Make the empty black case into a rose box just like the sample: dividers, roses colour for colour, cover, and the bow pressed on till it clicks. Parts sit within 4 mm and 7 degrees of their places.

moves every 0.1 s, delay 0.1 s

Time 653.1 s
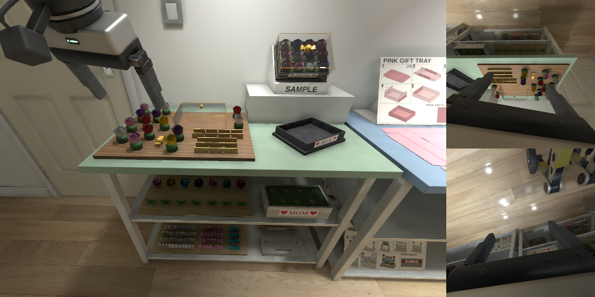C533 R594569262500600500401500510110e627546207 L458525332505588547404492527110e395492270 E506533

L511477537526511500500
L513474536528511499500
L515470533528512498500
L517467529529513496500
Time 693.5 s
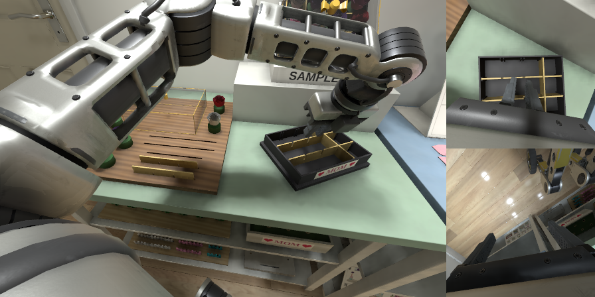C543 R600566219500600500415500553110e606542155 L553569339497591542600500506019e486510324 E532542

L474500496500517500500
L474501496500517500500
L474501496499517501500
L474501496499518501500
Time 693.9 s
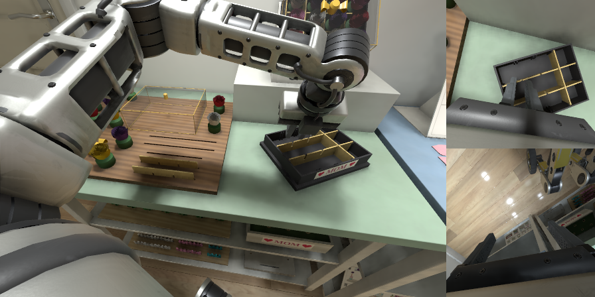C543 R600566219500600500415500553110e606542155 L542569337509591542598500480019e470509330 E532542

L474501496500518500500
L474501496500517500500
L474501496500517500500
L474501496500517500500
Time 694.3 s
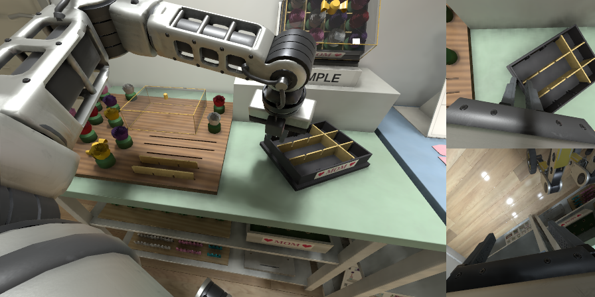C543 R600566219500600500415500553110e606542155 L530569336519591538589500454019e452510332 E532542

L474501496499517500500
L474501496499518501500e460505493
L474501496500518501500
L474501495500517500500
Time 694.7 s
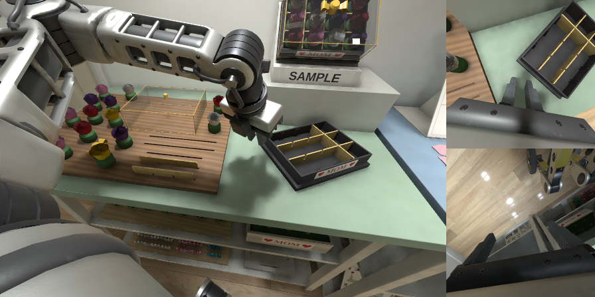C543 R600566219500600500415500553110e606542155 L519570334528591531573500432019e435513330 E532542

L474501495500517500500
L474500496500518500500
L474501496499518500500
L474501496499517500500
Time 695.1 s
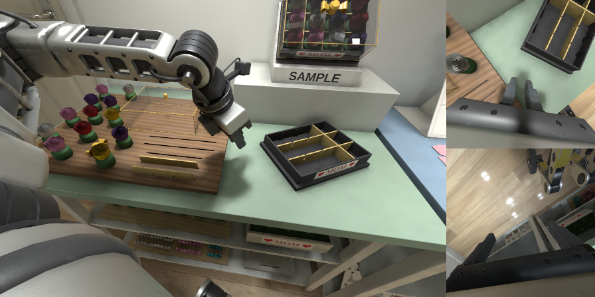C543 R600566219500600500415500553110e606542154 L507570332536591522553500415019e417518324 E532542

L474501495500517501500
L473501495500518501500
L474501496500518500500
L474501496500518500500
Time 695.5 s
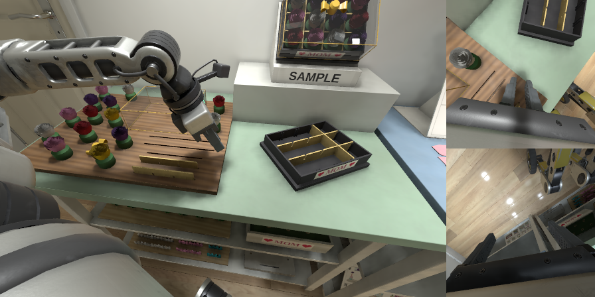C543 R600566219500600500415500553110e606542154 L496570329540591512528500404019e404524314 E532542

L474501495500518500500
L473501496500518500500
L472501496500518500500
L470501495500516500500
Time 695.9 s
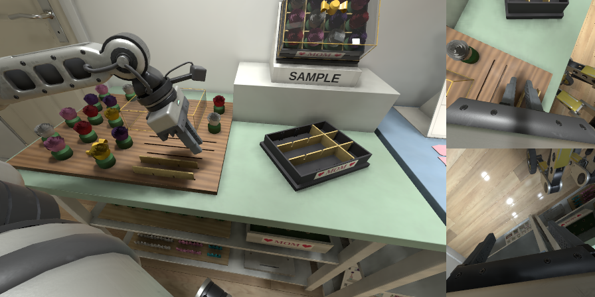C543 R600566219500600500415500553110e606542154 L484571328542591500502500400019e394530304 E532542

L468501495500512501500
L468501495500507501500e488516475
L475501496500503500500e491514479
L484500497500501500500
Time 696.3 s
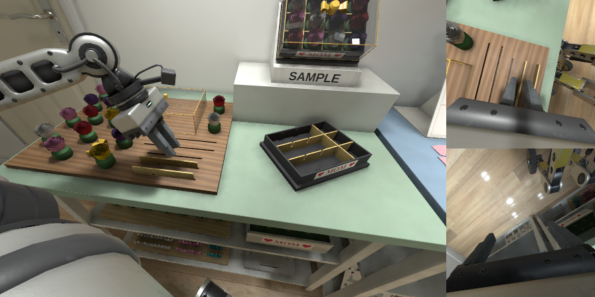C543 R600566219500600500415500553110e606542154 L470571325542591494486500401019e388536293 E532542

L492501498
hold
hold
hold
hold
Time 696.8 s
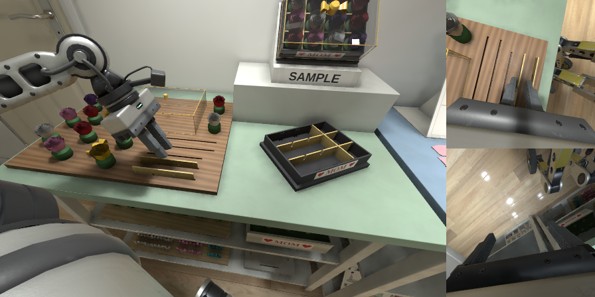C543 R600566219500600500415500553110e606542154 L467571325542591494486500401019e386538289 E532542

L499507501
L499515501
L499517500
L500515499
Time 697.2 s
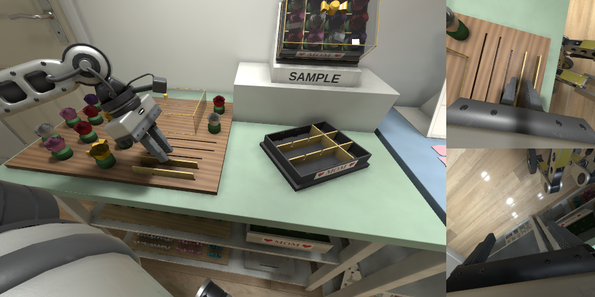C543 R600566219500600500415500553110e606542154 L467576325542591494486500401019e386538288 E532542

L500512500
L500510500
hold
L500502500
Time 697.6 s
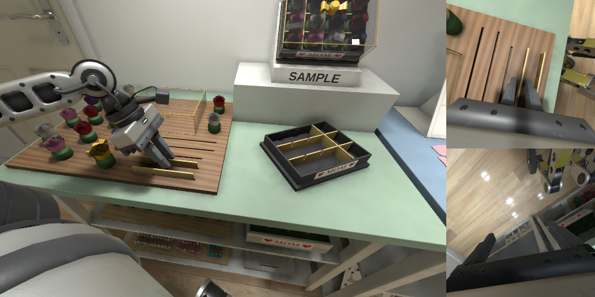C543 R600566219500600500415500553110e606542154 L467581325542591494486500401019e385538287 E532542

hold
L500500500500500500481
hold
hold
hold
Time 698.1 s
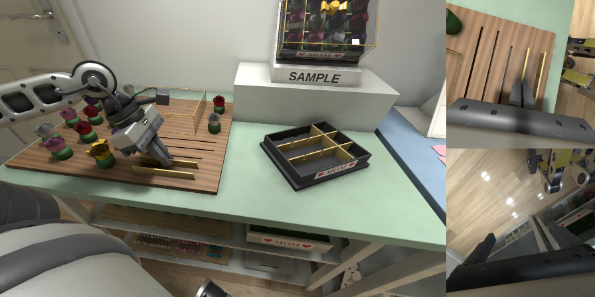C543 R600566219500600500415500553110e606542154 L467581325542591494486500401002e385538287 E532542

hold
hold
L500493500
L502485500
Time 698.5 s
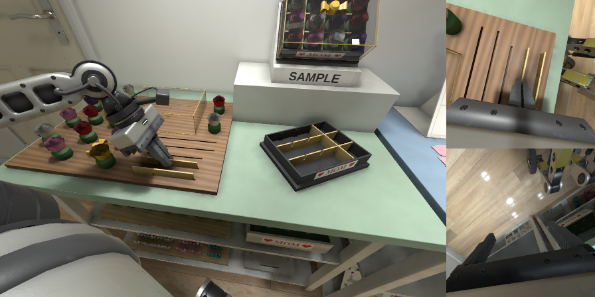C543 R600566219500600500415500553110e606542154 L467580325542591494486500401002e385538287 E532542

L511482501500497500500
L521484503500493500500
L526487504500488500500
L526491504500484500500
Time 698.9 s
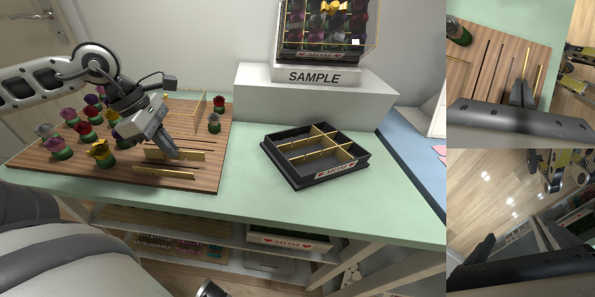C543 R600566219500600500415500553110e606542154 L473573326542591497493500400002e387536292 E532542

L524494503500482500500
L524495503500482499500
L524495504500482499500
L524496504500481500500
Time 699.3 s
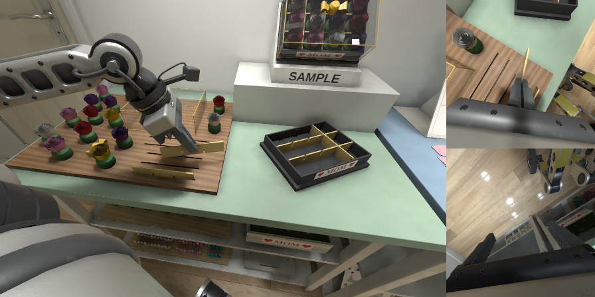C543 R600566219500600500415500553110e606542154 L484570327541591508520500402002e392531301 E532542

L524497504500481500500
L524497503500482500500
L524496503500482500500
L524496504500481500500e528481523
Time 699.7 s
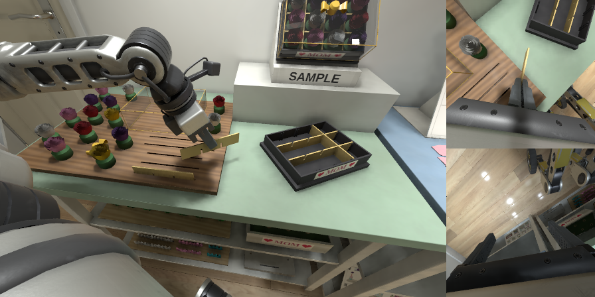C543 R600566219500600500415500553110e606542154 L495569329537591519546500411002e401526312 E532542

L524497504500481500500e531481522
L524497504500482500500
L524497503500482500500
L524497503500482500500
